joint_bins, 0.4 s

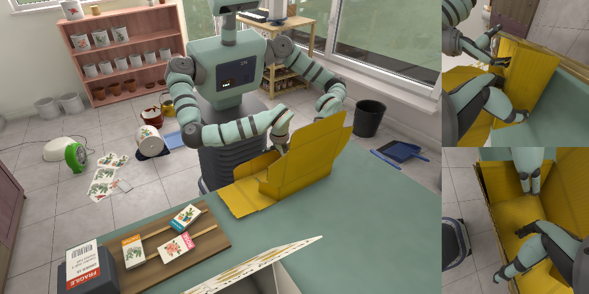R joints 73 27 -53 91 109 -127 85, 469 -33 821, -50 -28 -82, 72 39 -58, 81, tips 12 -10 103, 17 87 105, 4 87 105. L joints 49 47 -37 108 79 -68 -22, 542 108 815, 47 3 -88, -7 100 0, 40, tips 13 -15 104, 17 -68 105, 4 -67 105. Torso joints 174. Base. Camera 1093 -465 1467, -75 28 -60, 41 91 -9

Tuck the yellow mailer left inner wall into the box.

128 128 128 128 128 128 128 255 128 128 128 128 128 128 128 128 128 130 127 128 123 138 121 131 89 128 117 128 129 127 128 128 137 128 128 128 128 128
